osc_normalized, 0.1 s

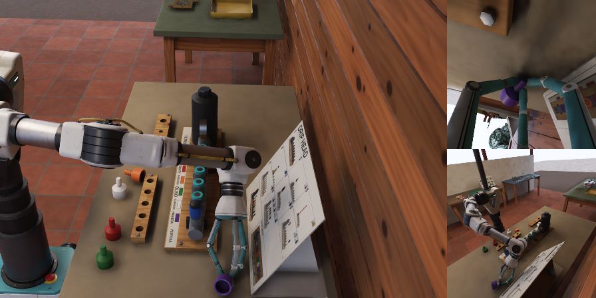R 717 -389 18, -3 -70 -71, 97 -20 15, 14, tips 0 -12 202, 10 10 200, -10 9 200. Base. Camera 694 -1285 1024, 0 83 -56, 100 1 2

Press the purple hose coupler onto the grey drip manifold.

[0.002, -0.003, 0.086, 0.000, 0.000, 0.000, 1.00, 0.000, -0.095, 0.038, 0.012, 0.098, 0.028, -0.007, 0.087, 0.017, 0.000, 0.000, 0.000]
